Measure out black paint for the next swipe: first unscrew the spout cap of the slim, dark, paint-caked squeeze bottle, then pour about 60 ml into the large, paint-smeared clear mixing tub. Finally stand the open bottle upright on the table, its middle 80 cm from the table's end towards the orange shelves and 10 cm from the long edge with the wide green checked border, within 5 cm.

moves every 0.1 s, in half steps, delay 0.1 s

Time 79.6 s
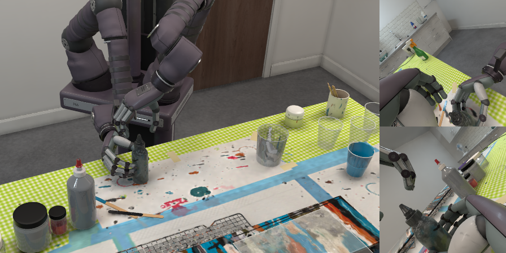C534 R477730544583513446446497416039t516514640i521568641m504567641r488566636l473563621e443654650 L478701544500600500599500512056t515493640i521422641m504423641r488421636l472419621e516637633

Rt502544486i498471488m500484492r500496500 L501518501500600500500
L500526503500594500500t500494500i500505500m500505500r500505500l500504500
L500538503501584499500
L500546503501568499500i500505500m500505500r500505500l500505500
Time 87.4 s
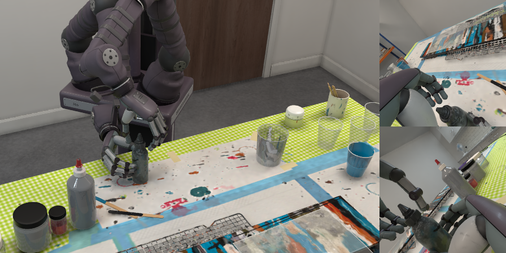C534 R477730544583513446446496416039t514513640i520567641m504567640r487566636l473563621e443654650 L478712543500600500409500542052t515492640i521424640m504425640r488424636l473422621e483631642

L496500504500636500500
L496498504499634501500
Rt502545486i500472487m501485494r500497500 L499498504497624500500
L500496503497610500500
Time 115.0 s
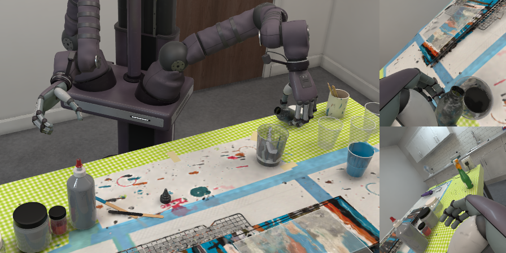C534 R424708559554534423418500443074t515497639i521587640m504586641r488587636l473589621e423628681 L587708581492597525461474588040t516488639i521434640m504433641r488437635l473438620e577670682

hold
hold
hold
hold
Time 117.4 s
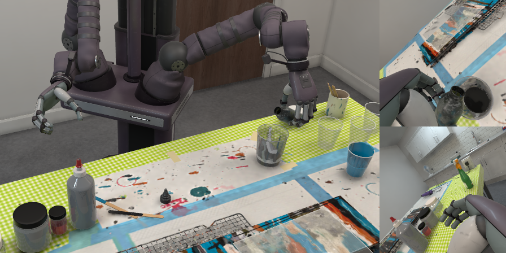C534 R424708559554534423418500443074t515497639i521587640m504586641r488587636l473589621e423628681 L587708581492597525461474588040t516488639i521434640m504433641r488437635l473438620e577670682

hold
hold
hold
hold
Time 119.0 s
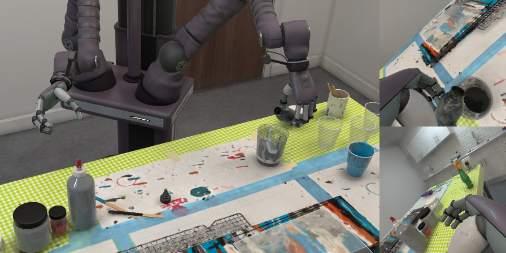C534 R424708559554534423418500443074t515497639i521587640m504586641r488587636l473589621e423628681 L587708581492596525461474588040t516488639i521434640m504433641r488437635l473438620e555643680

Le438456466
Le442462465
Le445468465
Le450472465
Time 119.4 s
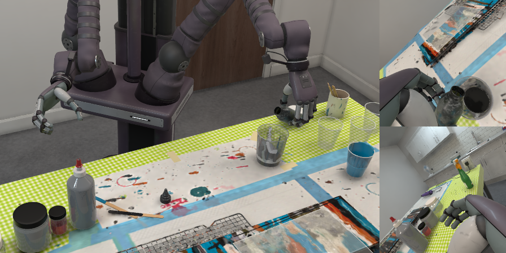C534 R424708559554534423418500443074t515497639i521587640m504586641r488587636l473589621e423628681 L587708581492597525461474588040t516488639i521434640m504433641r488437635l473438620e545636676

Le455478466
Le460482469
Le467486473
hold
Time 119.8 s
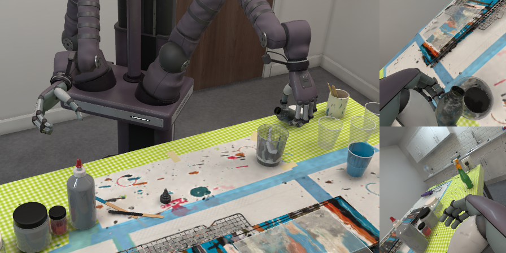C534 R424708559554534423418500443074t515497639i521587640m504586641r488587636l473589621e423628681 L587708581492597525461474588040t516488639i521434640m504433641r488437635l473438620e538632671

Le477492480
hold
Le482494482
hold
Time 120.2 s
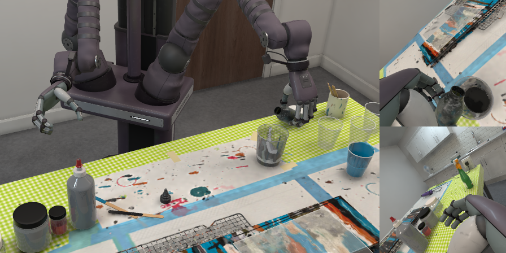C534 R424708559554534423418500443074t515497639i521587640m504586641r488587636l473589621e423628681 L587708581492597525461474588040t516488639i521434640m504433641r488437635l473438620e534631668

Le486496486
hold
hold
Le493498490
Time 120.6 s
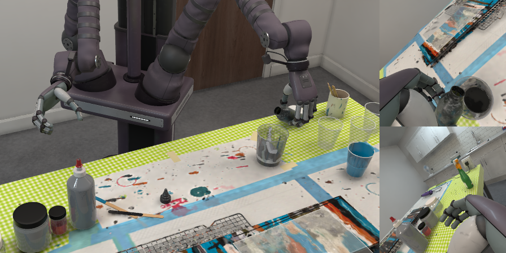C534 R424708559554534423418500443074t515497639i521587640m504586641r488587636l473589621e423628681 L587708581492597525461474588040t516488639i521434640m504433641r488437635l473438620e532630666

hold
hold
hold
Le493498490
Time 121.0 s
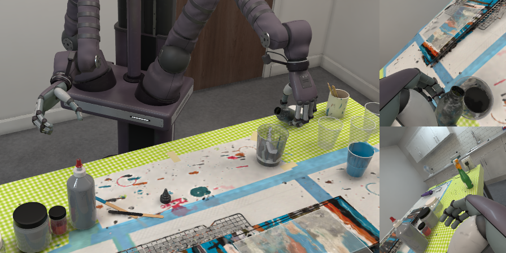C534 R424708559554534423418500443074t515497639i521587640m504586641r488587636l473589621e423628681 L587708581492596525461474588040t516488639i521434640m504433641r488437635l473438620e531630665

hold
hold
L486478500496500504500
L467458499493500510500
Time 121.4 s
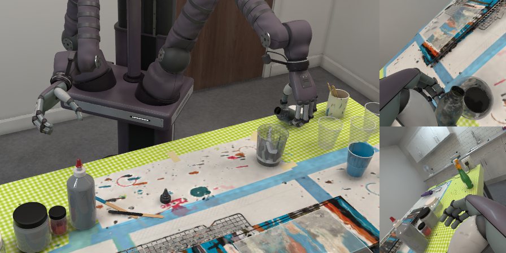C534 R424708559554534423418500443074t515497639i521587640m504586641r488587636l473589621e423628681 L587708581492597525461474588040t516488639i521434640m504433641r488437635l473438620e530629664

L434448496483500520500e479488530
L405452493476498530500
L385462491472498537500
L375468489469500540500
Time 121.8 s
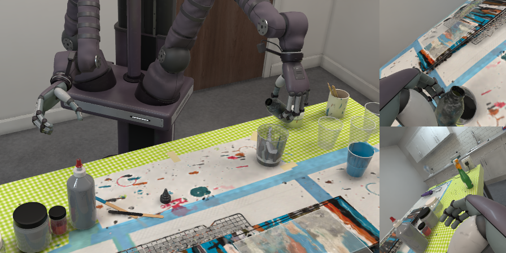C534 R424708559554534423418500443074t515497639i521587640m504586641r488587636l473589621e423628681 L576701580481597516463478590040t516488639i521434640m504433641r488437635l473438620e527628668

L371476488469500540500
L368482488469500540500
L367490487469498540500
L364500487468498541500
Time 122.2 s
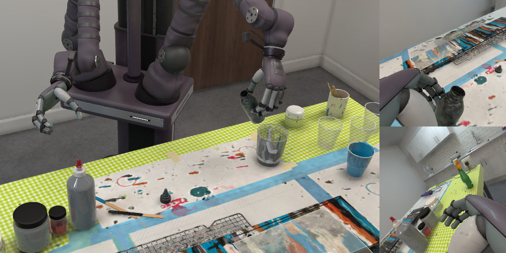C534 R424708559554534423418500443074t515497639i521587640m504586641r488587636l473589621e423628681 L555698577461592500467486593040t516488639i521434640m504433641r488437635l473438620e523626677

L364510487469500540500
L364520487469500540500
L364528487472500537500
L366538488472498537500
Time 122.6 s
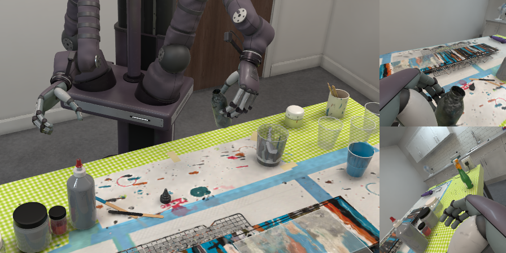C534 R424708559554534423418500443074t515497639i521587640m504586641r488587636l473589621e423628681 L532699573442580485469495595040t516488639i521434640m504433641r488437635l473438620e522626685

L367544487473498536500
L371552488473498533500
L387574489478500528500e544512456
L409594492483500523500
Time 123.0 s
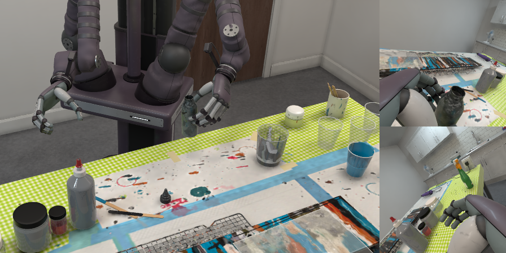C534 R424708559554534423418500443074t515497639i521587640m504586641r488587636l473589621e423628681 L513704570429566475469502595040t516488639i521434640m504433641r488437635l473438620e527628687

L443600495489498514500
L472594494
L490576499
L497558500
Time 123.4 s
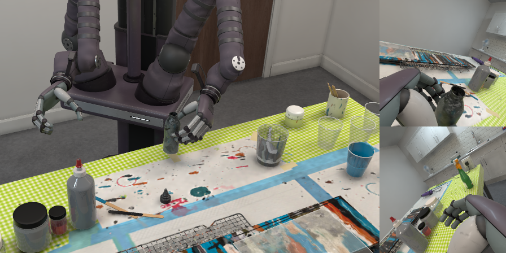C534 R424708559554534423418500443074t515497639i521587640m504586641r488587636l473589621e423628681 L501720569423556470468507594040t516488639i521434640m504433641r488437635l473438620e531629674

L500540503
L500526503
L500514503
hold
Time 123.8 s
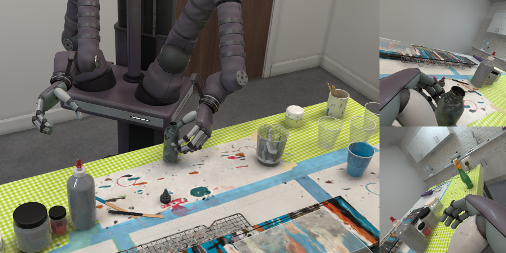C534 R424708559554534423418500443074t515497639i521587640m504586641r488587636l473589621e423628681 L501727569423556469468507594040t516488639i521434640m504433641r488437635l473438620e531630665

hold
hold
hold
Lt501477496i499513497m501508498r500502500
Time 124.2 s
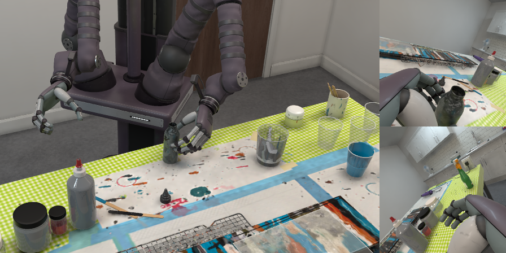C534 R424708559554534423418500443074t515497639i521587640m504586641r488587636l473589621e423628681 L501728569423556469468507594040t516488639i521434640m504433641r488437635l473438620e531630664

Lt500491499i500505499m500503499r500501500
Lt500501500i500499500m500499500r500499500l500499500
Lt500503500i500497500m500497500r500497500l500497500
Lt500505500i500496500m500495500r500495500l500494500
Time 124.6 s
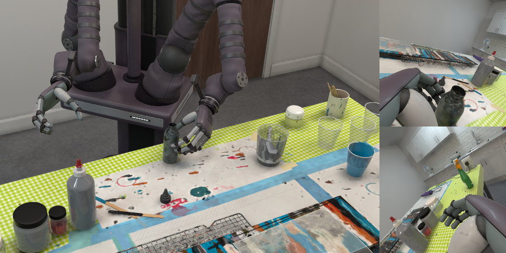C534 R424708559554534423418500443074t515497639i521587640m504586641r488587636l473589621e423628681 L501728569423556470468507594042t516489640i521432641m504432641r488437636l473438620e531630664

Lt499507500i500491499m500492499r500487500l500484500
Lt499502500i500493499m500494499l500487500
Li500496500l500491500
L500496503t500504500i500494500m500494500r500492500l500491500
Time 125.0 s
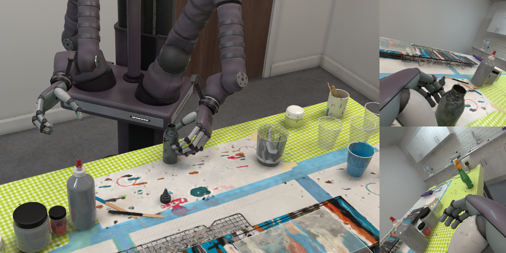C534 R424708559554534423418500443074t515497639i521587640m504586641r488587636l473589621e423628681 L501728569423556470468507594056t515495640i521423640m504423640r488424636l473422620e531630664

L506488506t500510500i500490500m500489500r500488500l500488500
L514478508i500491500m500491500l500490500
L527464513t500504500
L538448518
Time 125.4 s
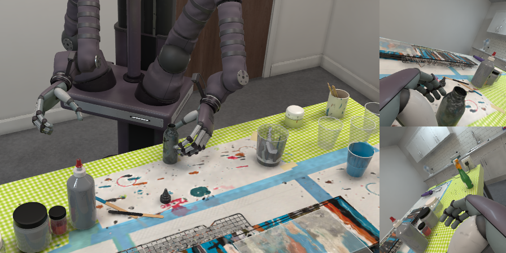C534 R424708559554534423418500443074t515497639i521587640m504586641r488587636l473589621e423628681 L502726569423556469467507594075t515504640i521413641m504413640r488412636l473410621e531630666

L545426522
L550404524
L547388521
L541378518
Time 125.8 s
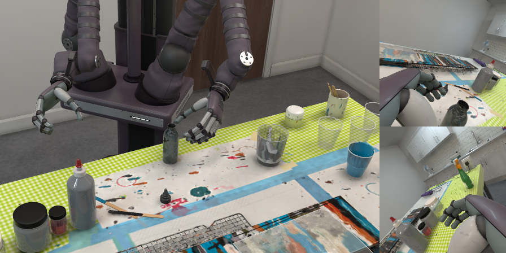C534 R424708559554534423418500443074t515497639i521587640m504586641r488587636l473589621e423628681 L508717572423556469468507594076t515504640i521413641m504413640r488412636l473409621e532629678

L531386514
L524398513
L518420510
L511440508
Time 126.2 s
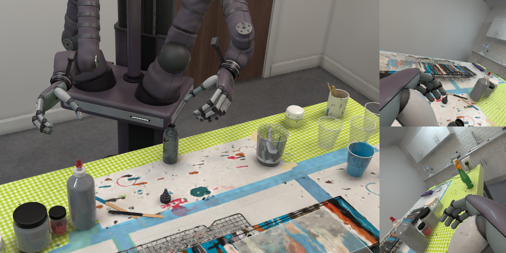C534 R424708559554534423418500443074t515497639i521587640m504586641r488587636l473589621e423628681 L515697574423556469468507594076t515504640i521413641m504413640r488412636l473409621e528629692

L506462506
hold
hold
hold
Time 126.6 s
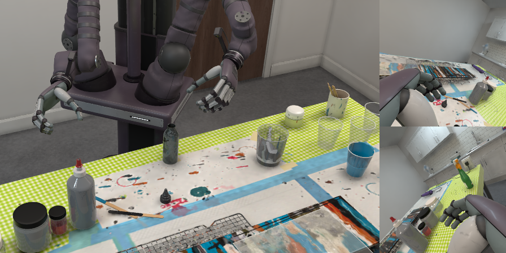C534 R424708559554534423418500443074t515497639i521587640m504586641r488587636l473589621e423628681 L516691575423556469467507594076t515504640i521413641m504413640r488412636l473409621e526629696

hold
hold
hold
hold
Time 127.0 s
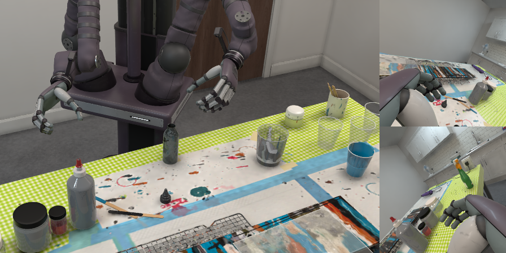C534 R424708559554534423418500443074t515497639i521587640m504586641r488587636l473589621e423628681 L516691575423556469468507594076t515504640i521413641m504413640r488412636l473409621e526629696

hold
hold
hold
hold
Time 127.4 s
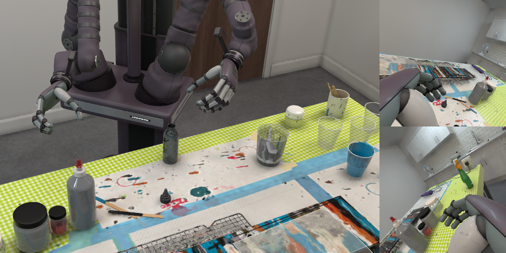C534 R424708559554534423418500443074t515497639i521587640m504586641r488587636l473589621e423628681 L516691575423556469468507594076t515504640i521413641m504413640r488412636l473409621e526629696

hold
hold
hold
hold
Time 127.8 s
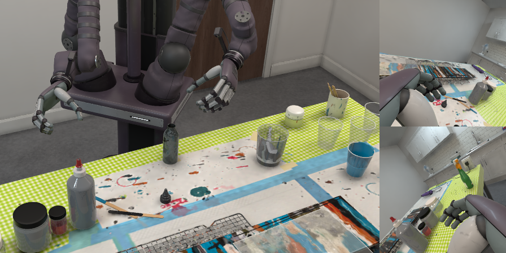C534 R424708559554534423418500443074t515497639i521587640m504586641r488587636l473589621e423628681 L516691575423556470468507594076t515504640i521413641m504413640r488412636l473409621e526629696

hold
hold
hold
hold
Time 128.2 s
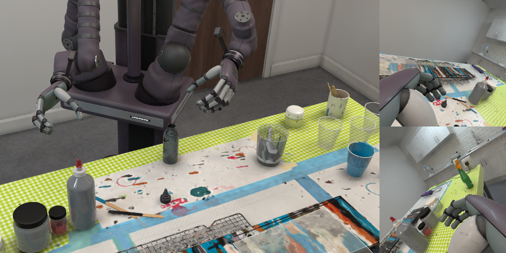C534 R424708559554534423418500443074t515497639i521587640m504586641r488587636l473589621e423628681 L516691575423556469468507594076t515504640i521413641m504413640r488412636l473409621e526629696

done
